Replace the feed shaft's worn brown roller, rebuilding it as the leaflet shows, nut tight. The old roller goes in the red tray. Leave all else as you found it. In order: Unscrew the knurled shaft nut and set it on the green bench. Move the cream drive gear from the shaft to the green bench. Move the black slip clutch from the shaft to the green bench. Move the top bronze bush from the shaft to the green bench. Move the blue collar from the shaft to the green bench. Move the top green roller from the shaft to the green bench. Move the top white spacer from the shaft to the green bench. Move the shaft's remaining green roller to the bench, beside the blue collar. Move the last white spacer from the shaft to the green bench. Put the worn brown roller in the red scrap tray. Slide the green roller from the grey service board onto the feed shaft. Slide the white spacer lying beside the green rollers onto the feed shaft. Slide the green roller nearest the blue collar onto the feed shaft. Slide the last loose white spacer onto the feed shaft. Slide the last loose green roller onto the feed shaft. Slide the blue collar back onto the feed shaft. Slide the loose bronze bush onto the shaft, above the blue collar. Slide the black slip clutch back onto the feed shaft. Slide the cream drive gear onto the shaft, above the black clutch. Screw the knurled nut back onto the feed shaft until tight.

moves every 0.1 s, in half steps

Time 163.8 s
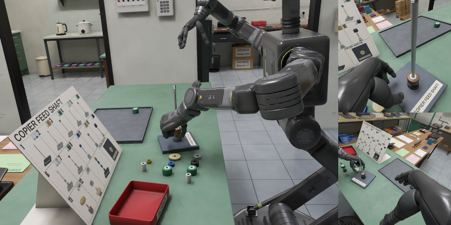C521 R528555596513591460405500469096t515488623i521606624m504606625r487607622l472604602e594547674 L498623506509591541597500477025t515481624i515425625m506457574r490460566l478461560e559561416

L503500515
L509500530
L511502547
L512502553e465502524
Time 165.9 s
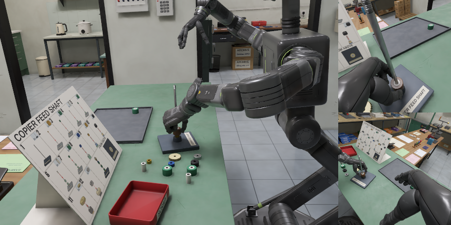C521 R528555596513591460405500469096t515488623i521606624m504606625r487607622l472604602e594547674 L501624517509591541597500477014t515474624i515433625m506457571r490460563l479461557e551561421

Lm500500497r500500497
Lm500500497r500500497l501499498
Lm500500497r500500497l500500498
hold
L502492500m500500497r500499497l500500498
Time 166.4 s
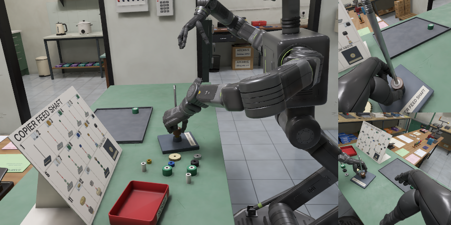C521 R528555596513591460405500469096t515488623i521606624m504606625r487607622l472604602e594547674 L501624517509591541597500477014t515474624i516433625m506457566r490460559l479460553e551561421

L502480500
L502456500
L500428498m500499498r499499499l500499499
L500404498
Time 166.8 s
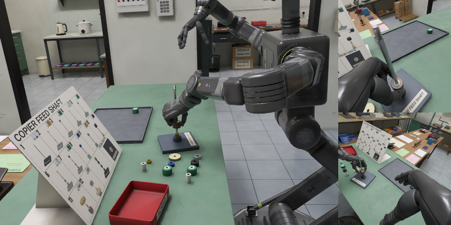C521 R528555596513591460405500469096t515488623i521606624m504606625r487607622l472604602e594547674 L501614517509591541597500478014t515474624i516433625m506456563r490459557l479459552e552559420

L502394498e514454492
L502392500t502487497m500499500r500498499l500499499e511452496
L502390500e510454502
L500390500e510454500
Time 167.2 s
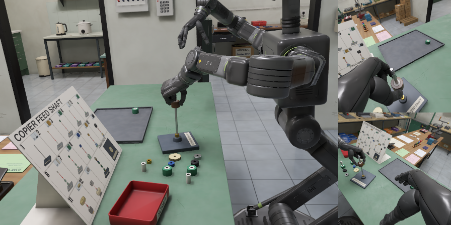C521 R528555596513591460405500469096t515488623i521606624m504606625r487607622l472604602e594547674 L501593517509591541597500478015t515474624i516433625m506455563r490457556l478458551e554550420

L502392498
L500390498
L502390500
L498402491
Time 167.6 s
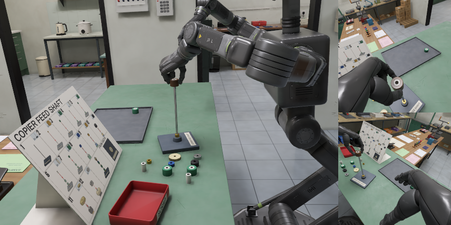C521 R528555596513591460405500469096t515488623i521606624m504606625r487607622l472604602e594547674 L501573517509591541597500478015t515474624i516433625m506455563r490457556l478458551e555542421

L495422475
L484452444
L475482416e539518469
L471508397e546532462
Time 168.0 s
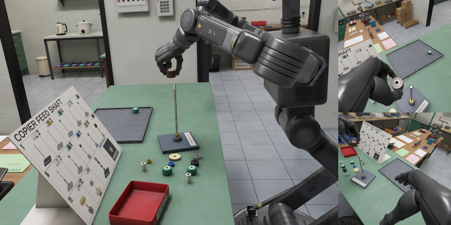C521 R528555596513591460405500469096t515488623i521606624m504606625r487607622l472604602e594547674 L497565506509591541597500478015t515474624i516433625m506455563r490457556l478458551e560542418

L470524390e548538462
L470534392e545540466
L469546394e542538471
L468550398
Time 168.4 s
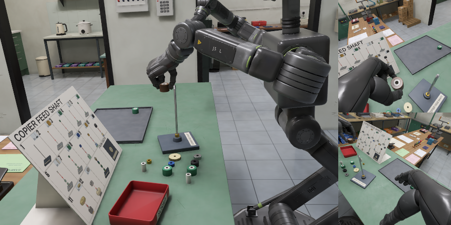C521 R528555596513591460405500469096t515488623i521606624m504606625r487607622l472604602e594547674 L491572485509591541597500477015t515474624i516433625m506455563r490457556l478458551e568549411

L470554401
L470554401
L472554401
L472554401
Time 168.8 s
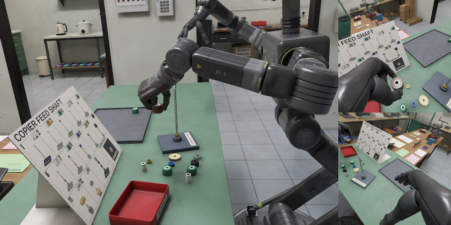C521 R528555596513591460405500469096t515488623i521606624m504606625r487607622l472604602e594547674 L486583466509591541597500477015t515474624i516433625m506455563r490457556l478458551e574555408

L470554399
L470554401
L472552401
L472552401e487504502
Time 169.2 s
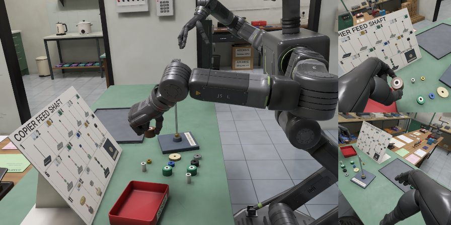C521 R528555596513591460405500469096t515488623i521606624m504606625r487607622l472604602e594547674 L481593449509591541597500477015t515474624i516433625m506455563r490457556l478458551e575558408

L470552401
L470554403
L471558407
L475566416
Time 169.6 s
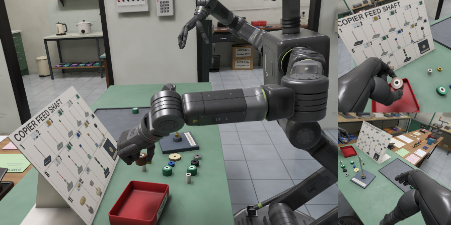C521 R528555596513591460405500469096t515488623i521606624m504606625r487607622l472604602e594547674 L474605427509590542597500477015t515474624i516433625m506455563r490457556l478458551e570560409

L481580431
L486578455
L494562478
L499536494
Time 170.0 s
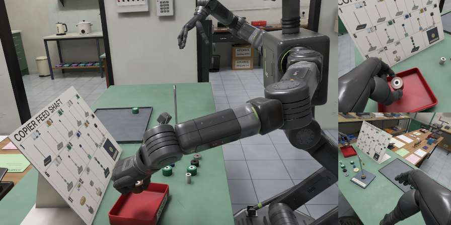C521 R528555596513591460405500469096t515488623i521606624m504606625r487607622l472604602e594547674 L472618419510590542597500477015t515474624i516433625m506455563r490457556l478458551e563565413

L502516500
hold
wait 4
L502496502
L502494502
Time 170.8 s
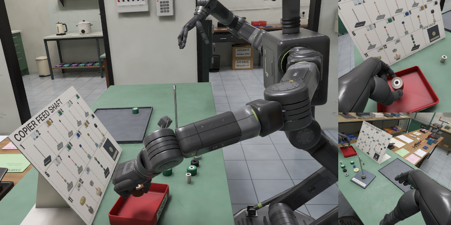C521 R528555596513591460405500469096t515488623i521606624m504606625r487607622l472604602e594547674 L472620419509591541597500477015t515474624i516433625m506455563r490457556l478458551e563566413

hold
L502496502
hold
hold
L502514502
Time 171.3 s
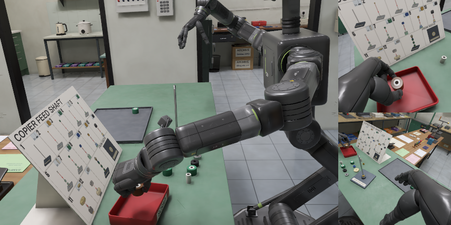C521 R528555596513591460405500469096t515488623i521606624m504606625r487607622l472604602e594547674 L472620419509591541597500477015t515474624i516433625m506455563r490457556l478458551e564566413

L502532502e489504504
L500554502
L500560500
L502554500
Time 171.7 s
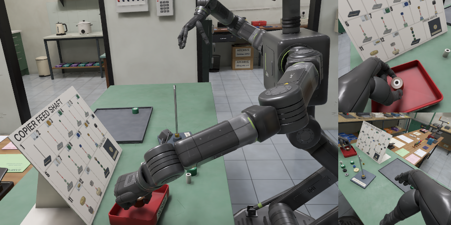C521 R528555596513591460405500469096t515488623i521606624m504606625r487607622l472604602e594547674 L472631420509591541597500477015t515474624i516433625m506455563r490457556l478458551e561568414

L502532500t501490498i501510498
L502512500t500497499i500503499
L502502502t500501500i500499500
L502498502500500500500t500501500i500499500
Lt500502500i500498500
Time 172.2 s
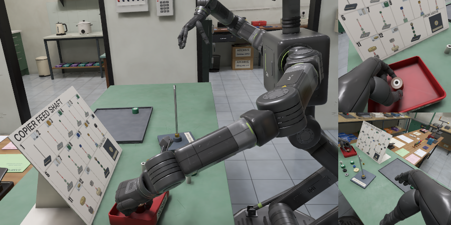C521 R528555596513591460405500469096t515488623i521606624m504606625r487607622l472604602e594547674 L472634419509591541597500477018t515476624i515431625m506455563r490457556l478458551e561570415

Lt500502500i500498500
Lt500506500i500495500m500501502r500501501l500501501
Lm500501505r500501502l501503503
Lm500502507r500502506l500501504
Li500498500m500501507r500501504l500501503
